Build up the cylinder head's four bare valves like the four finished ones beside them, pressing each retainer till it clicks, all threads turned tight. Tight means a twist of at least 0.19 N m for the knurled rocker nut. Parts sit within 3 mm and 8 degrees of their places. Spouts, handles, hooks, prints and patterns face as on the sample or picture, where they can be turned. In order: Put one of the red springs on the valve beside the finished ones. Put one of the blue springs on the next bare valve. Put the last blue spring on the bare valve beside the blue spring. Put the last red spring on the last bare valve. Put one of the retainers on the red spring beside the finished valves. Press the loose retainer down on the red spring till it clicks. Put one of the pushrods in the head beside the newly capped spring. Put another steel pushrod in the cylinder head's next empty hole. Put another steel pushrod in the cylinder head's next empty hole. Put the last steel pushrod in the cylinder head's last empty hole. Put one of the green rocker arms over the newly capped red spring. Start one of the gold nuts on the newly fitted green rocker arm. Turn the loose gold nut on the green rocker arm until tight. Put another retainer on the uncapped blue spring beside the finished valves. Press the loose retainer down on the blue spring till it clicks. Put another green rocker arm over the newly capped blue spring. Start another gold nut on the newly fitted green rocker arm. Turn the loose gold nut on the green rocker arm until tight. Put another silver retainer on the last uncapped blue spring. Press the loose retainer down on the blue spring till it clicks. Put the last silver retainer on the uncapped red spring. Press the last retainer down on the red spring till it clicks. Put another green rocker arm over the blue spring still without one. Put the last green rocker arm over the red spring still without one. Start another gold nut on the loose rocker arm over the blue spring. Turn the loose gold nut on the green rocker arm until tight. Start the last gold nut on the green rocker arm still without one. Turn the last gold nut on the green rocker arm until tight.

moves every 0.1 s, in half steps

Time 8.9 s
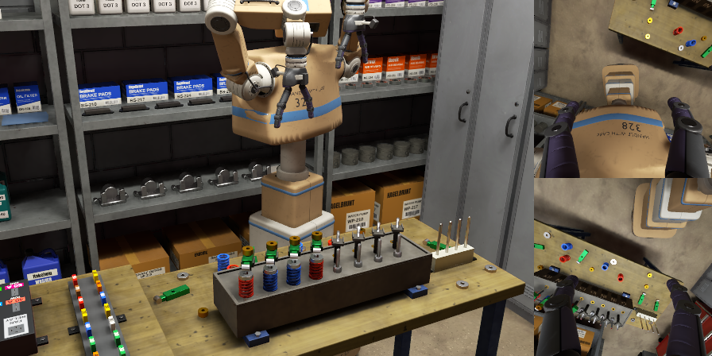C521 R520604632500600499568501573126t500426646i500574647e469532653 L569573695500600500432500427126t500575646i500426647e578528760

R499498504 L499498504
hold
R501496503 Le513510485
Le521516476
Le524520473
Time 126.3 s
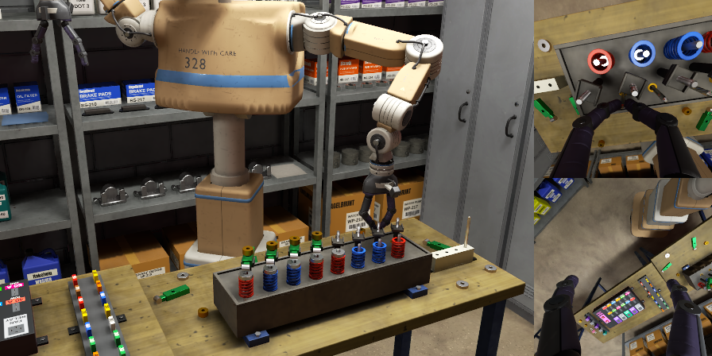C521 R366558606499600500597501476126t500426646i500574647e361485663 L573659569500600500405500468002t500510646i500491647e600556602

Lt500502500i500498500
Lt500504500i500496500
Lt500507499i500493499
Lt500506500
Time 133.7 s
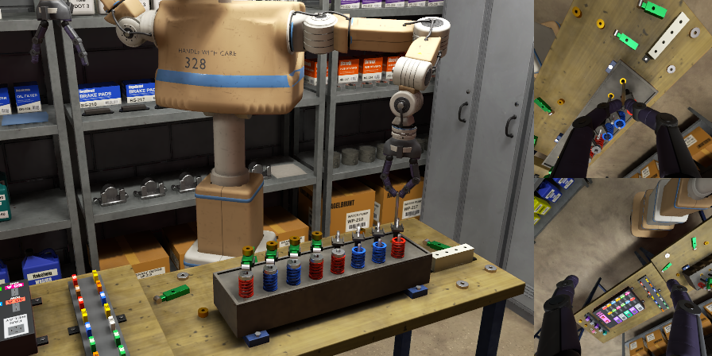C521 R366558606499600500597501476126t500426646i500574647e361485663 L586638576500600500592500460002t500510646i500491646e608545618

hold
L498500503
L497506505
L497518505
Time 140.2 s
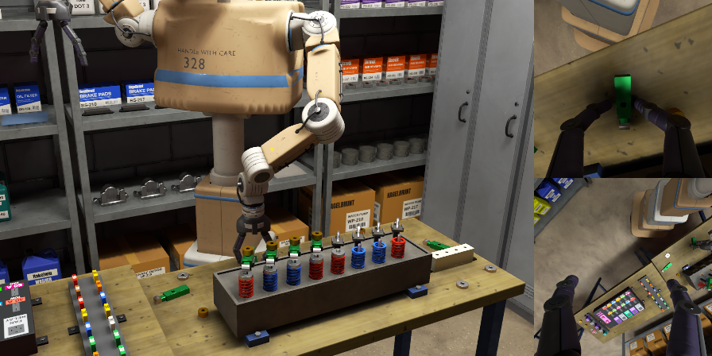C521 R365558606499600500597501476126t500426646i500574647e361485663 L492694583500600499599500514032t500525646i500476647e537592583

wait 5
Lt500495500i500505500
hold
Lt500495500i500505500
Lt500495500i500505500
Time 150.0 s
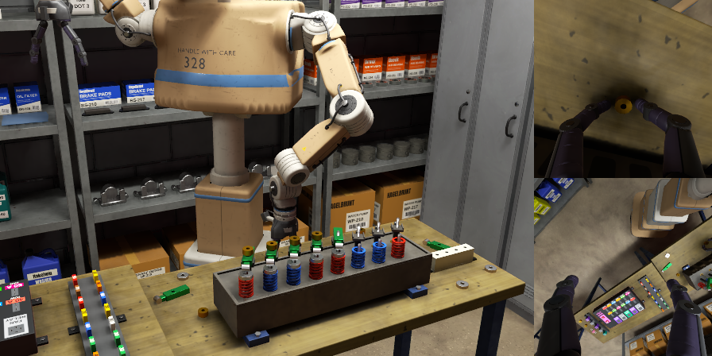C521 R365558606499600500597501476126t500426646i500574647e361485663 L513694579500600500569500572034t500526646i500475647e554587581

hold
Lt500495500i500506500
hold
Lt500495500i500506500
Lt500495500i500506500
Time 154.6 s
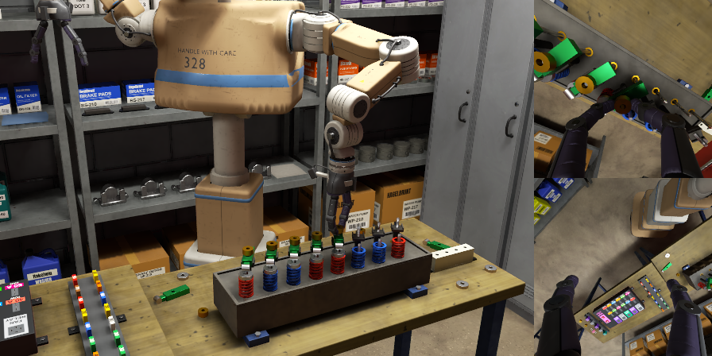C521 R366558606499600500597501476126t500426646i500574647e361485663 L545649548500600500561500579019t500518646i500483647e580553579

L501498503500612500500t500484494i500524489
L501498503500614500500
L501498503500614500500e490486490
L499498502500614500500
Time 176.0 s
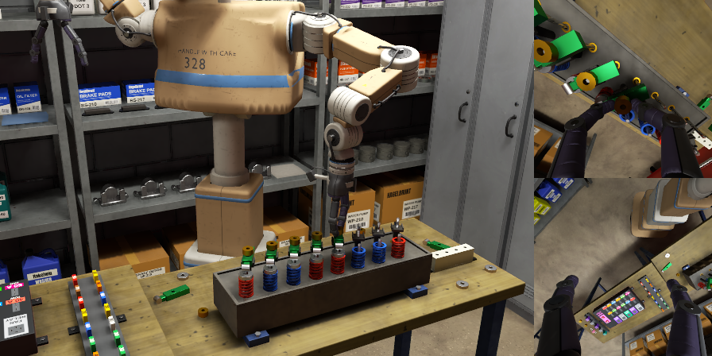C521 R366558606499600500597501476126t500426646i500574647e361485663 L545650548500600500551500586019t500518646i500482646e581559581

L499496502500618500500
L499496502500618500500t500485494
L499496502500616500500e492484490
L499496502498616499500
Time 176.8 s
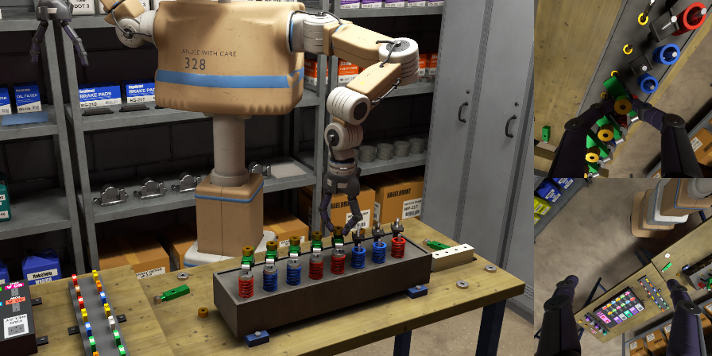C521 R366558606499600500597501476126t500426646i500574647e361485663 L545650548500600500577500436019t500518646i500482646e580555579

L498496503500618500500e491486492
L498496503500620500500
L498496503498618499500
L498496503498616499500
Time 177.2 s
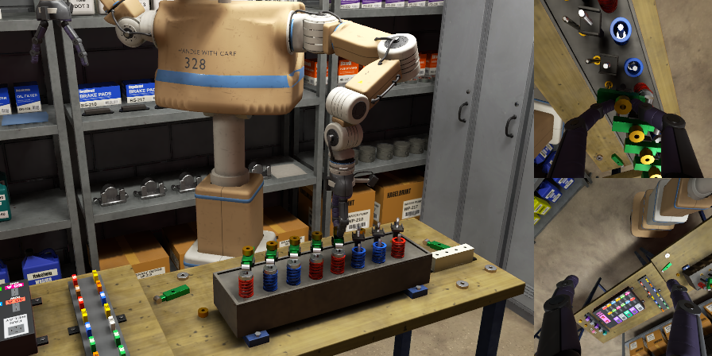C521 R366558606499600500597501476126t500426646i500574647e361485663 L545650548500600499500499400019t500518646i500482646e579552578

L498496503500616500500
L499496504500618500500e490484490
L501496503500620500500
L499496504500616500500
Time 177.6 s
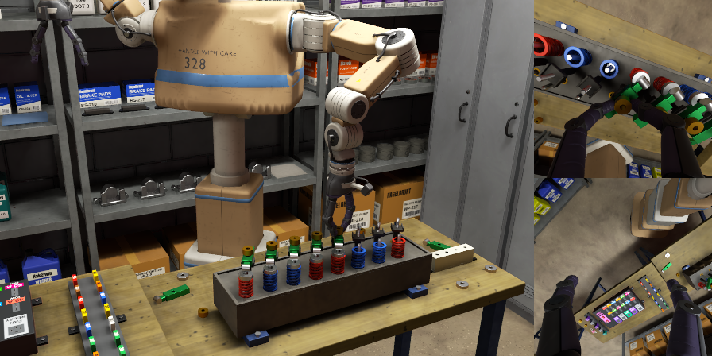C521 R366558606499600500597501476126t500426646i500574647e361485663 L545651548500600500424500435019t500518646i500482646e578549577

L498496503500618500500
L499496502500620500500
L501496503500618500500
L499496504498616499500
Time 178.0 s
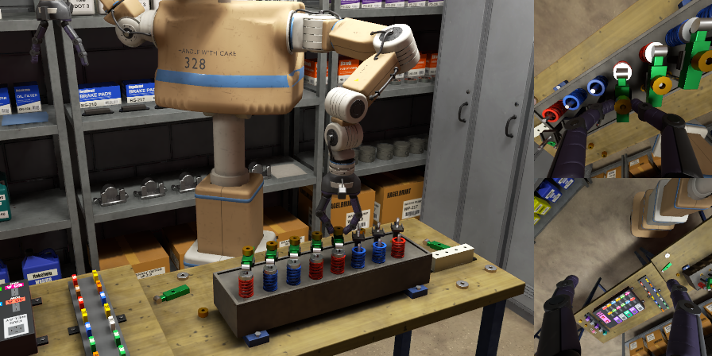C521 R366558606499600500597501476126t500426646i500574647e361485663 L545651548500600500401500516019t500518646i500482646e577547576

L499496504498616499500
L501496503500608500500
L501496503500570500500
L501496503500528500500
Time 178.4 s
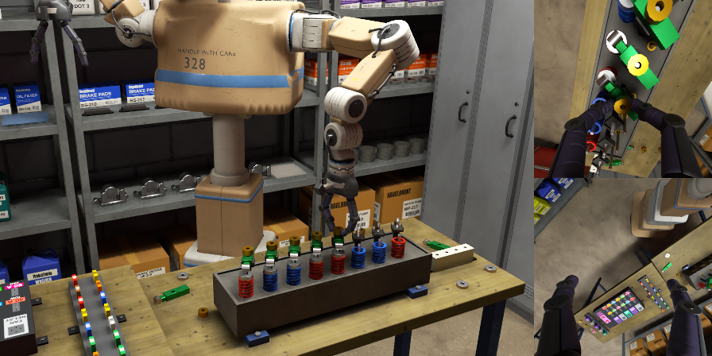C521 R366558606499600500597501476126t500426646i500574647e361485663 L545651548500600500430500571019t500518646i500482646e576545576

hold
hold
L501496503500498500500t500489496i500516494
L501496503500494500500t500496499i500506499
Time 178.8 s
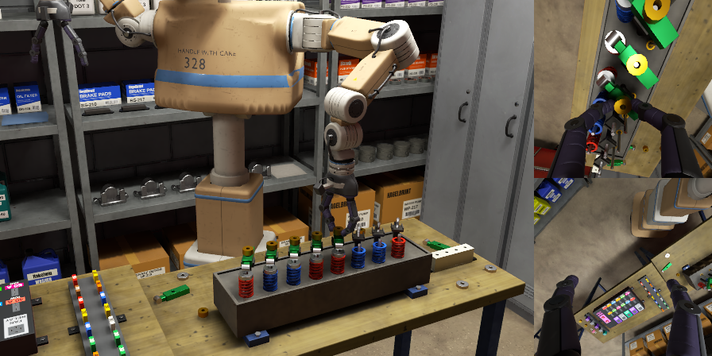C521 R366558606499600500597501476126t500426646i500574647e361485663 L545651548500600500429500571019t500518646i500482646e576545576

L501496503500482500500t500501500i500499500
L501496503500464500500t500503500i500497500
L501496503500434500500t500504500i500496500
L501498503500404500500
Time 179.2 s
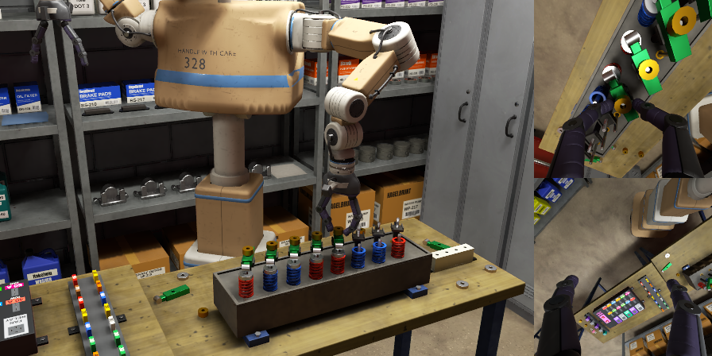C521 R366558606499600500597501476126t500426646i500574647e361485663 L545650548500600500409500541027t500522646i500479647e577546576

L499498502500390500500
L501498503500390500500t500501500
L501496503500390500500i500499500
L501496503500388500500
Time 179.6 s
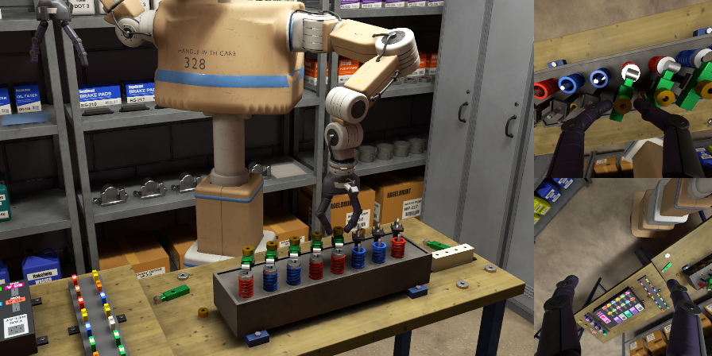C521 R366558606499600500597501476126t500426646i500574647e361485663 L545650548500600500408500461030t500523646i500477647e578549577

L498498503500388500500
L498498503500388500500
L501498503500390500500
L501498503500390500500
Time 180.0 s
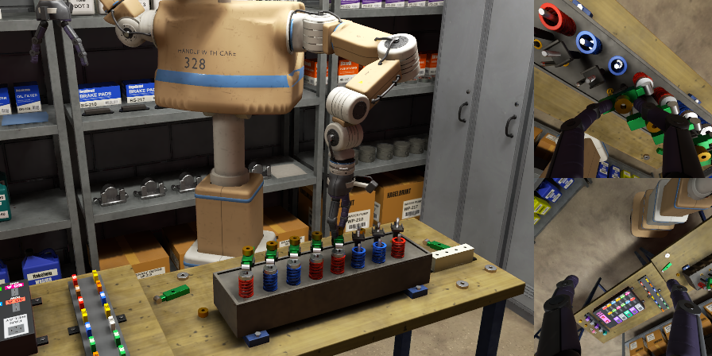C521 R366558606499600500597501476126t500426646i500574647e361485663 L545650548500600500466500406030t500523646i500477647e579552579

L499496502500388500500e495504497
L499496502501390498500
L499496502500388500500
L499498504500388500500
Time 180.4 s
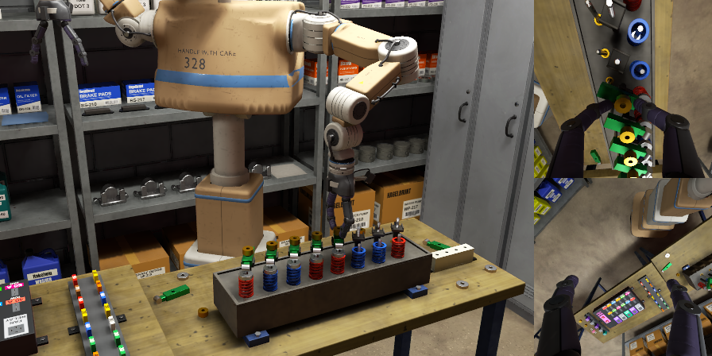C521 R366558606499600500597501476126t500426646i500574647e361485663 L545650548500600500545500411030t500523646i500477647e580554579

L501498503500388500500
L499498502500388500500
L501498503500388500500
L501496503500388500500
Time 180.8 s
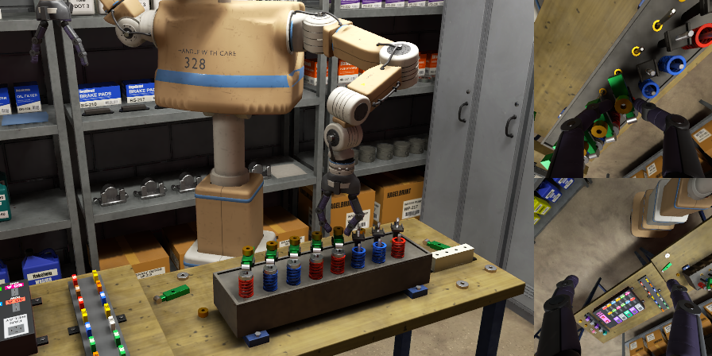C521 R366558606499600500597501476126t500426646i500574647e361485663 L545650548500600500596500473030t500523646i500477647e580557580

L501496503500390500500
L499498502500396500500e495502497
L501498503500432500500
hold
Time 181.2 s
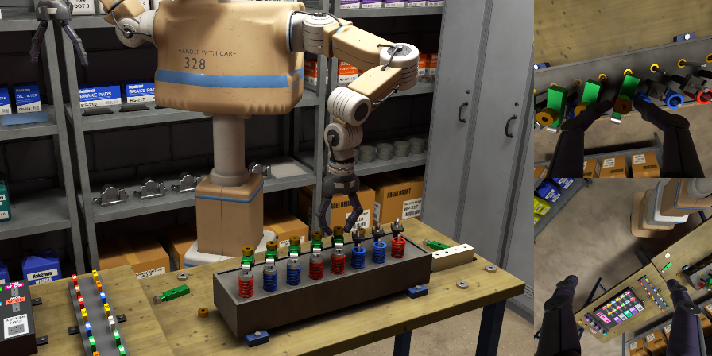C521 R366558606499600500597501476126t500426646i500574647e361485663 L545650548500600500595500532030t500523646i500477647e580558580

L499496502500496500500
hold
Lt500495500i500505500
L499498504500502500500
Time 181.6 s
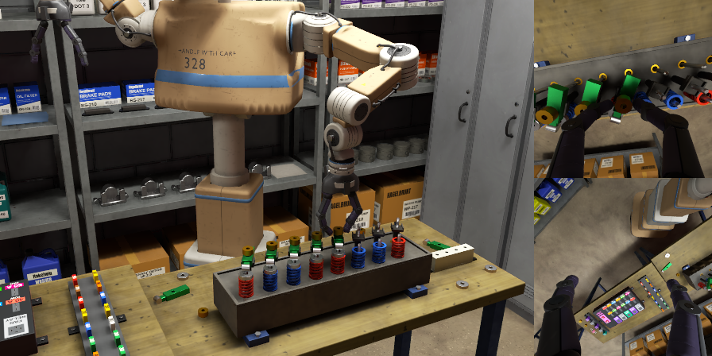C521 R366558606499600500597501476126t500426646i500574647e361485663 L545650548500600500595500532026t500521646i500479647e580558580

Lt500495500i500505500
L501498503500504500500t500500499i500505500
L499496502500508500500t500498499i500502499
L499496502498522499500t500480492i500527487
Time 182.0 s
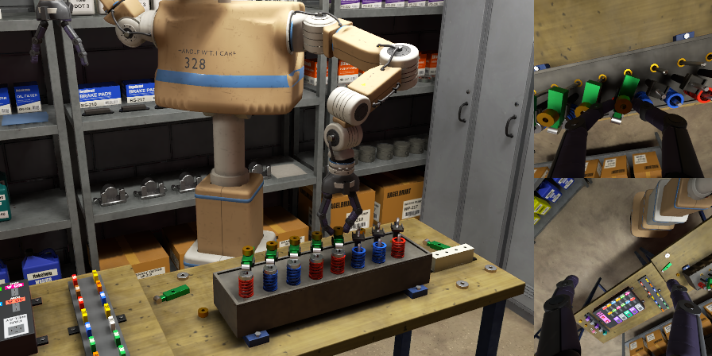C521 R366558606499600500597501476126t500426646i500574647e361485663 L545650548500600500596500527021t500520646i500482647e580558580

L501498503498542499500t500464480i500547467
L501496503500572500500t500455467i500556448
L499496502500596500500t500457468
L498496503500608500500
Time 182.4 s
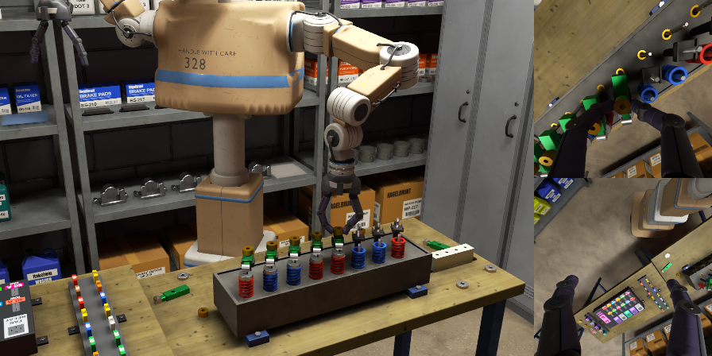C521 R366558606499600500597501476126t500426646i500574647e361485663 L545651548500600500596500471017t500516645i500483646e580557580

L498494503500612500500t500458470
L498496503500610500500
L498496503500610500500
L498494503500610500500e493484493
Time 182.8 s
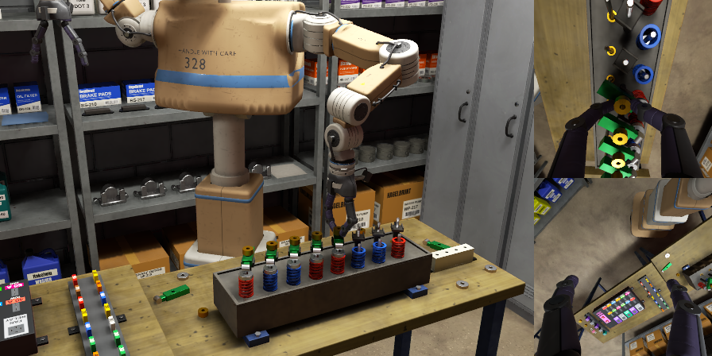C521 R366558606499600500597501476126t500426646i500574647e361485663 L545651548500600500544500410017t500516645i500483646e580555579

L498496503500608500500
L499496504498610499500
L499494504498610499500
L499494504500612500500
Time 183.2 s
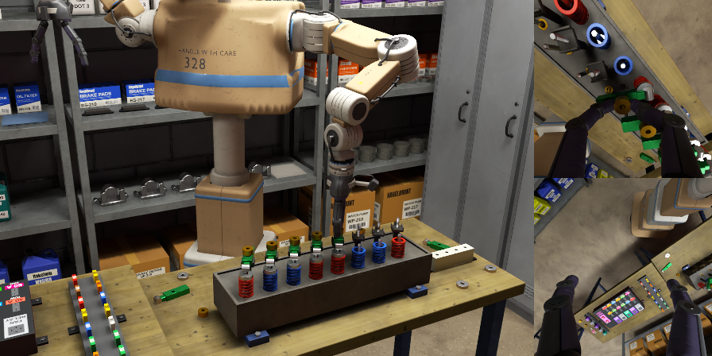C521 R366558606499600500597501476126t500426646i500574647e361485663 L545651548500600500466500406017t500516645i500483646e579553579

L499496504500608500500
L499496504500600500500e491488492
L499494504500588500500
L499494504500576500500
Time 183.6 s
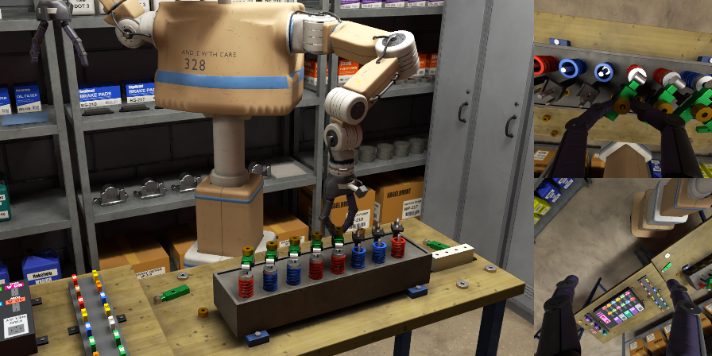C521 R366558606499600500597501476126t500426646i500574647e361485663 L545651548500600500414500449017t500516645i500483646e578550578

L501496503500564500500
L501496503500554500500
L501494503498550499500
L501494503499544502500
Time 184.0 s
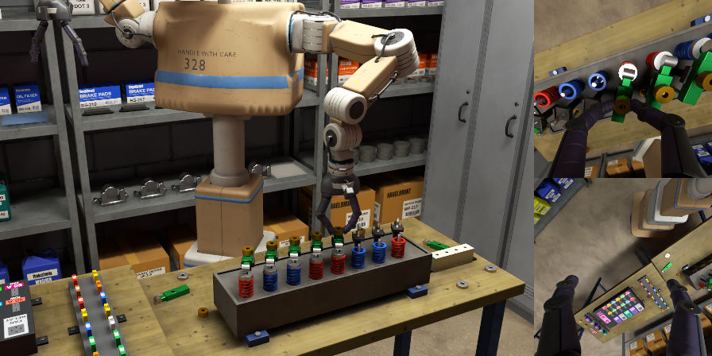C521 R366558606499600500597501476126t500426646i500574647e361485663 L545651548501600500401501486017t500516645i500483646e578549577

L501496503499536502500
L501494503500522500500
hold
hold
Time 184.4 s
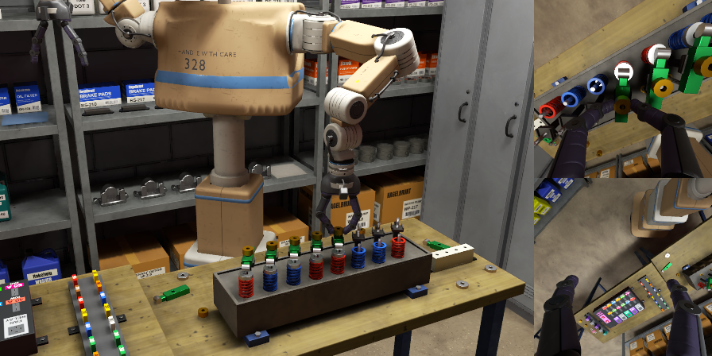C521 R366558606499600500597501476126t500426646i500574647e361485663 L545651548500600500400500499017t500516645i500483646e578549577

Lt500466480i500548465
L501496503t500487495i500520492
Lt500501500i500499500
Lt500503500i500497500
L501498503t500503500i500497500
hold
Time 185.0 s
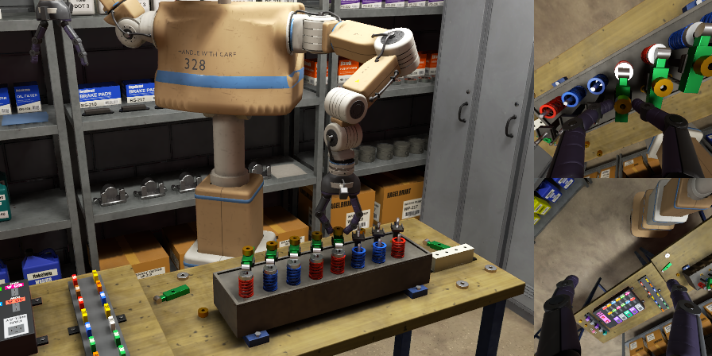C521 R366558606499600500597501476126t500426646i500574647e361485663 L545651548500600500400500499025t500521645i500479646e578549577

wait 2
Li500499500
Lt500502500i500498500
hold
L501496503
L501494503t500501501
L499492502
